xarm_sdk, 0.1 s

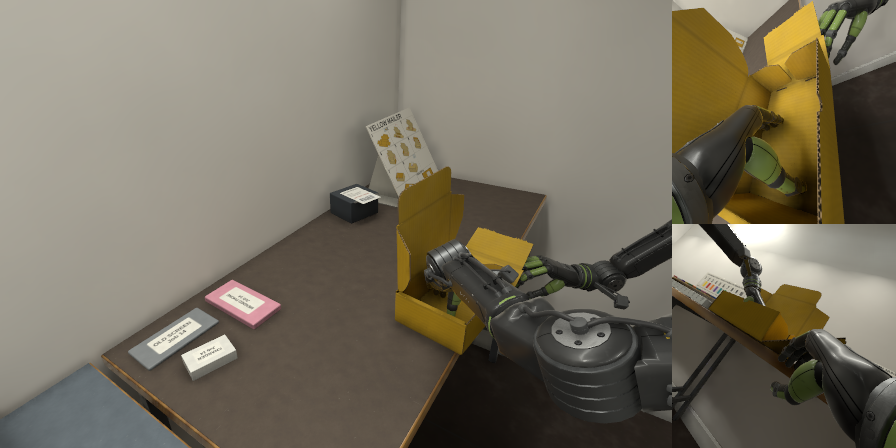R 388 -261 778, 75 42 -52, 46 24 86, 33, tips 15 22 125, 21 71 125, 4 70 125, -12 72 121, -28 74 109. L 525 -69 815, 1 -3 -100, -21 98 -3, 96, tips 15 9 123, 21 -105 125, 4 -106 125, -12 -107 121, -28 -104 102. Base. Camera 422 644 1396, 41 -79 -46, -90 -44 -4
right.set_servo_cartesian([387.7, -260.9, 777.7, 121.1, -0.5, 119.0])
right.set_gripper_position(293)
right.move_thumb(14.8, 22.4, 124.7)
right.move_index(21.2, 71.0, 125.5)
right.move_middle(3.9, 70.0, 125.2)
right.move_ring(-12.4, 72.1, 121.4)
right.move_little(-27.6, 73.9, 109.4)
left.set_servo_cartesian([524.6, -69.1, 815.5, -178.5, 0.1, -167.7])
left.set_gripper_position(850)
left.move_thumb(15.5, 9.5, 122.6)
left.move_index(20.8, -104.7, 124.6)
left.move_middle(4.0, -106.3, 125.4)
left.move_ring(-12.2, -106.8, 121.2)
left.move_little(-27.8, -103.9, 102.5)
base.move(0.0, 0.0, 0.0)

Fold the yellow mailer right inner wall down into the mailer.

right.set_servo_cartesian([400.0, -266.5, 809.7, 121.3, -0.5, 119.4])
right.set_gripper_position(298)
right.move_thumb(14.7, 22.5, 124.7)
right.move_middle(3.8, 71.7, 125.5)
right.move_little(-27.6, 73.8, 109.4)
left.set_servo_cartesian([521.7, -64.7, 804.5, -180.6, -0.5, -167.8])
left.set_gripper_position(753)
left.move_thumb(15.6, 7.5, 123.0)
left.move_index(20.8, -106.1, 124.4)
left.move_middle(4.4, -97.7, 127.6)
left.move_ring(-12.2, -107.0, 121.2)
left.move_little(-27.8, -103.3, 102.9)
base.move(0.0, -0.1, 0.0)
